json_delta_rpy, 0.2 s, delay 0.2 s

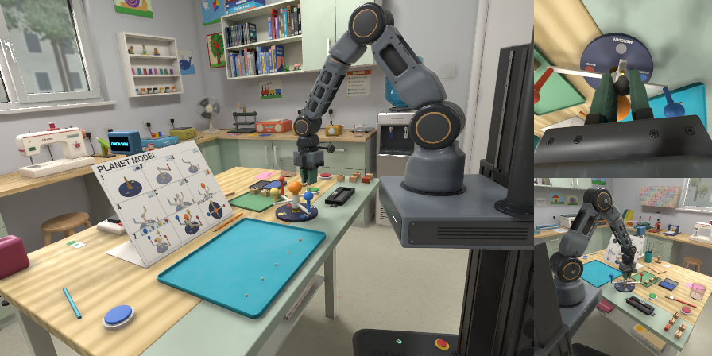R 399 -178 118, 0 0 -100, -77 64 0, 18. Base. Camera 349 844 437, 18 -94 -28, -98 -17 -8

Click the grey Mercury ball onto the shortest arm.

{"arm": {"position": {"x": 0.1, "y": 0.0, "z": -5.1}, "grip": 0.00}}
